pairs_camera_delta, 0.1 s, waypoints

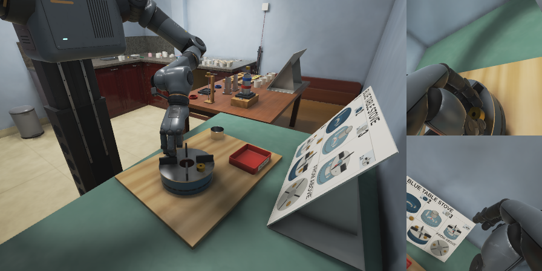R 68 -357 379, 1 88 47, 83 26 -50, 96, tips 17 -13 122, 29 106 123, 6 107 125, -18 107 121. L -98 44 629, 1 88 48, 11 -48 87, 15, tips 16 -31 123, 25 -62 124, 6 -63 125, -13 -40 62. Camera 424, -1 -88 -47

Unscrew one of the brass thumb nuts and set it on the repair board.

R: position x=+1 y=+1 z=+0 | L: position x=+1 y=+1 z=+0 rotation rx=+0.1 ry=-25.7 rz=-14.3 grip=-15 thumb thumb_x=+3 thumb_y=-17 thumb_z=-6 index index_x=-1 index_y=+9 index_z=-3 middle middle_x=+0 middle_y=+9 middle_z=-4 ring ring_x=+0 ring_y=+0 ring_z=-3
